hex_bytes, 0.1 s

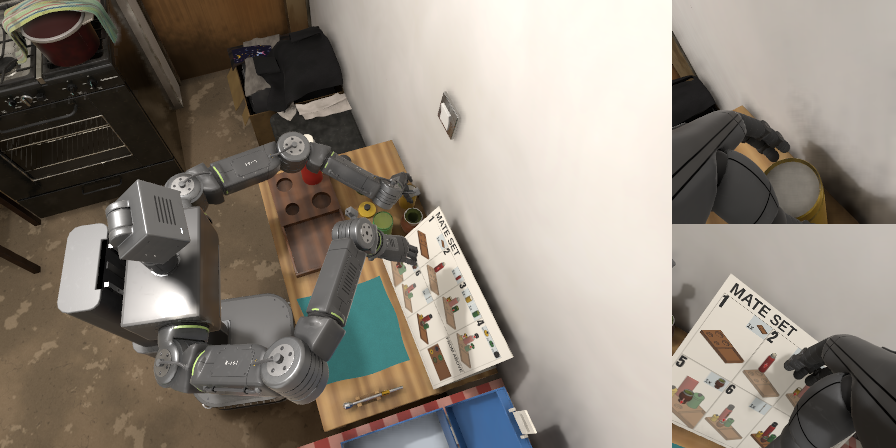R 98 985 400, 0 100 0, 99 0 14, 81, tips 13 -10 103, 18 89 104, 3 90 105, -11 90 102, -24 88 86. L 193 1220 722, 47 88 1, 3 0 -100, 65, tips 13 -1 104, 20 -79 105, 6 -79 105, -9 -33 56, -18 -33 50. Base. Camera 1300, -4 90 44, 100 4 0

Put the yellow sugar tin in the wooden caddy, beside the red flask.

8008008008008008000008008008008008008008008008008008008008008008007E680181F8008008005527F47E9801800811800800816800800800800800800800800800800
